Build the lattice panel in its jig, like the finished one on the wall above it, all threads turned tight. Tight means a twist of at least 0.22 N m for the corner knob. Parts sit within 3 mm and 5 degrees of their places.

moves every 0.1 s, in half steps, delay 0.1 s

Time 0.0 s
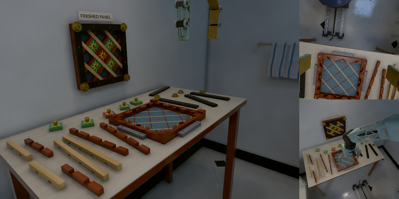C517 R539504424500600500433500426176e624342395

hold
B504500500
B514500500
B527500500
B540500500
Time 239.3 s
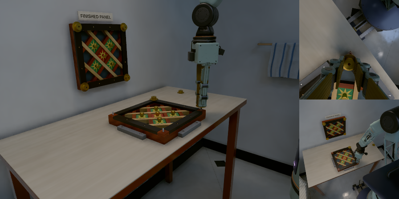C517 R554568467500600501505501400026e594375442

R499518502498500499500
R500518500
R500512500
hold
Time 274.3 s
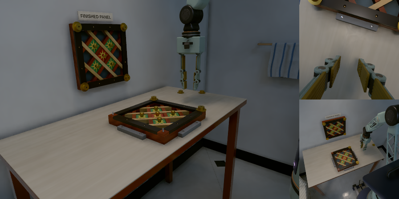C517 R551562521500600498413501549046e598383468

R494502604504428502500
R495502607504428500500
R495502609504426500500
R495502609504426500500
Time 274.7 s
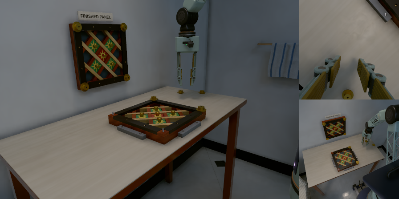C517 R550562540500600498400500506046e598389480

R495502609504426502500
R495504609504426502500
R494508611504424502500
R494518595506434501500
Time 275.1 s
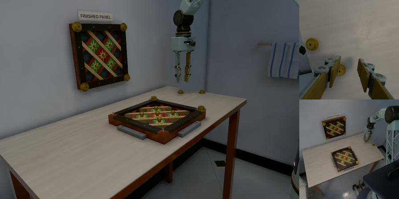C517 R549562562500600498411499453046e597397492

R496532566506456501500
R497532532504478500500
R499518513
R499506502
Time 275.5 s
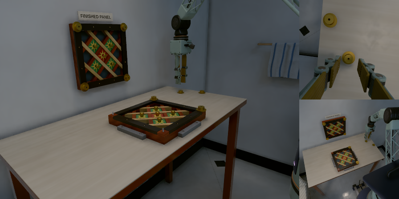C517 R548568577501600498433499425046e595406502

R501500498504500502500
hold
hold
R498520499
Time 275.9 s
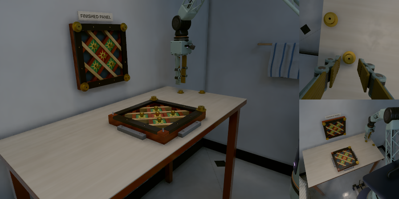C517 R549568577500600500434500425046e595406502

R498538499
R500552500
R500548500
R500544500
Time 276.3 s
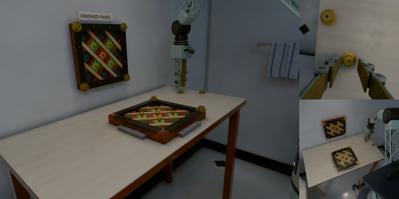C517 R548576577500600500433500425046e593409504

R500536500
R500518500
hold
R500500500
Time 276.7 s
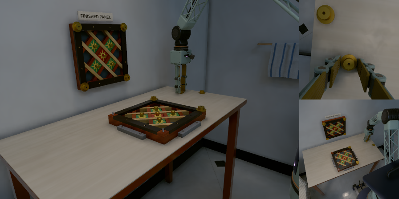C517 R548582577500600500433500425046e591412507

R500500500500500500460
R500502500500500500460
R500500500500500500460
R500500500500500500462
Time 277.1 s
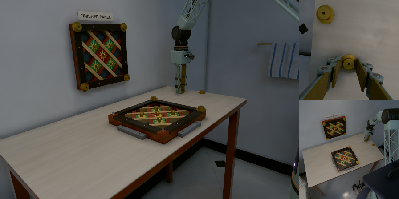C517 R548582577500600500433500425032e591412507

hold
hold
hold
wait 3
R500474500
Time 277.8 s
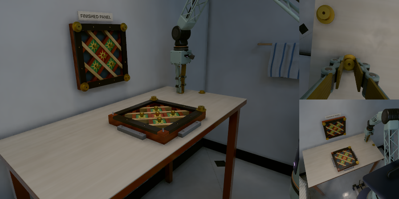C517 R548582577500600500433500425026e591412507

R500446500
R497416497
R491408490500498500500
R469422465498490499500
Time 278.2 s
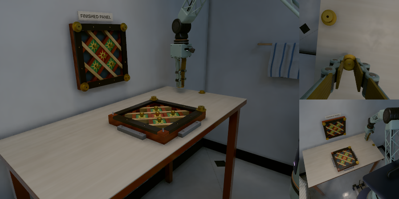C517 R548572577500600501433500425026e594407503

R447450440498484499500
R432482425499480497500
R428494419498478499500
R428500419497478501500
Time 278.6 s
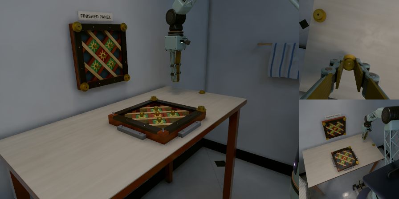C517 R537561564501600501443501418026e591400492

R429500417499478502500
R429500417499478502500
R427500416497478501500
R426500418497478503500
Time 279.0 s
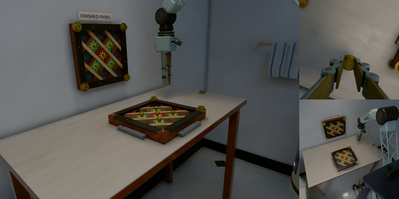C517 R522561547501600502457502410026e583398482

R426500418497478503500
R428500419497478501500
R429500417497478501500
R429502417497480501500
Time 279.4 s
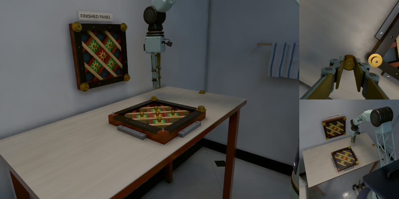C517 R507561530501600501472502404026e575398473

R428500419497480503500
R428500419497478501500
R430500420497478501500
R428500419497478501500
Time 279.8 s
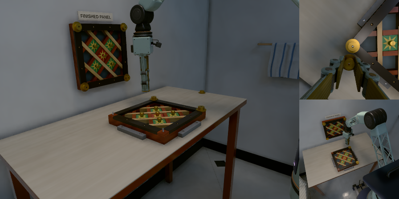C517 R492561513501600501487501401026e566399464

R428500419497478503500
R426500418498478504500
R429500417498478504500
R429500417499478502500
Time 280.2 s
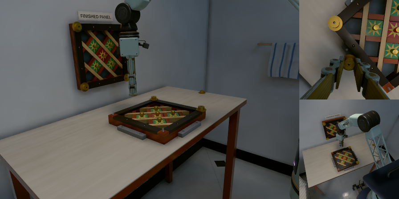C517 R478561498501600501501501400026e558401455

R428500419497478501500
R428502419497478501500
R428500419497480503500
R429504422498480504500
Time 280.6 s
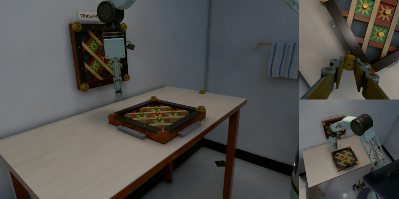C517 R462561478502600501519500402026e550405446

R436514427499480502500
R455528448499486502500
R475534472498492504500
R491526492
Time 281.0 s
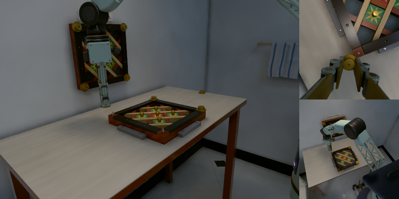C517 R450565465502600501530501405026e541410438

hold
hold
hold
R517500496
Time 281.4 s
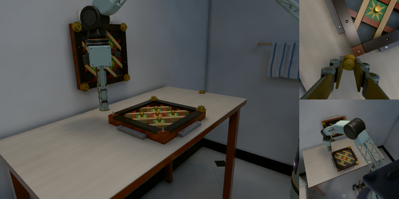C517 R449567465500600500531500405026e540411438

R533500490
R540498487
R538500488
R527504492
